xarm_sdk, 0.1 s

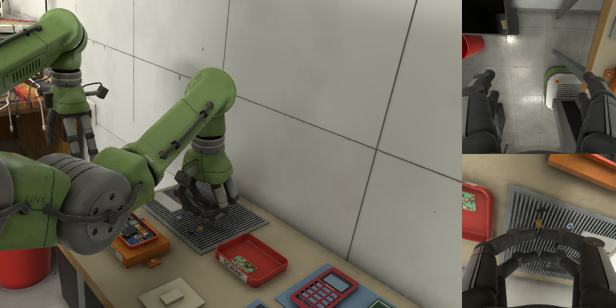R 558 -16 777, 9 4 -100, -32 95 0, 3, tips 19 -9 131, 18 10 131, -18 9 130, -18 -9 130. L 421 299 826, 0 0 -100, 0 -100 0, 126, tips 18 74 147, 18 -74 147, -18 -74 147, -18 74 147. Base. Camera 103 -520 1205, 65 65 -40, 73 -67 10
right.set_servo_cartesian([557.9, -16.0, 776.9, 179.8, 5.7, -161.1])
right.set_gripper_position(20)
right.move_thumb(19.0, -9.4, 130.6)
right.move_index(18.4, 9.6, 130.6)
right.move_middle(-18.4, 8.7, 130.1)
right.move_ring(-18.4, -9.2, 130.5)
left.set_servo_cartesian([421.3, 299.5, 826.3, -180.0, -0.1, 0.0])
left.set_gripper_position(850)
left.move_thumb(18.4, 74.0, 146.6)
left.move_index(18.4, -74.1, 146.5)
left.move_middle(-18.4, -74.1, 146.5)
left.move_ring(-18.4, 74.1, 146.5)
base.move(0.0, 0.0, 0.0)

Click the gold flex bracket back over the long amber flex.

right.set_servo_cartesian([557.8, -15.8, 771.7, 179.8, 6.0, -161.0])
right.set_gripper_position(22)
right.move_thumb(19.0, -9.1, 130.7)
right.move_index(18.4, 9.0, 130.3)
right.move_middle(-18.4, 8.7, 129.8)
right.move_ring(-18.4, -8.6, 130.2)
left.set_servo_cartesian([421.7, 299.5, 826.1, -179.9, -0.1, 0.0])
base.move(0.0, 0.1, 0.0)
